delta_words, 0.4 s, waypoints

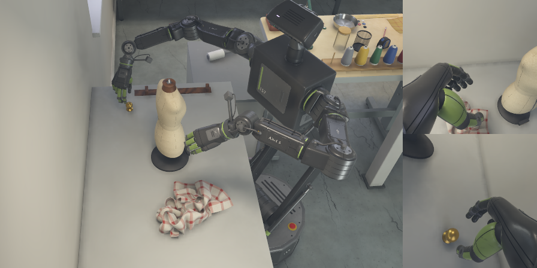R -282 1423 1492, 0 100 -2, -28 -2 -96, 56, tips 15 11 124, 24 82 125, 6 82 125, -10 40 66, -21 39 59. L 43 1154 1009, -20 85 48, 93 1 37, 59, tips 15 -9 124, 21 -84 126, 4 -84 126, -13 -84 121, -28 -86 109. Base. Camera 1509, 3 75 67, 100 -4 0

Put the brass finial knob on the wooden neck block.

R right 6 down 41 away 1 tipaway 0 close 12t500507500i500494500m500493500r500501500l500500500 L right 0 open 1i500500500m500500500r500501500 B500500500
